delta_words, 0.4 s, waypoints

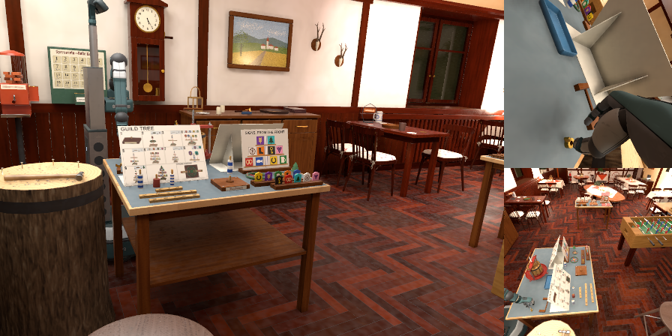R -696 483 1994, -23 95 -23, 70 0 -71, 16, tips 15 25 125, 15 69 125, 6 43 74. Base. Camera 1311, 1 25 97, 100 -5 0

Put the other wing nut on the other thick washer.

R left 8 near 4 tipaway 2 cw 5 tipright 3 open 1t500500500i501499500m500500500 B500500500
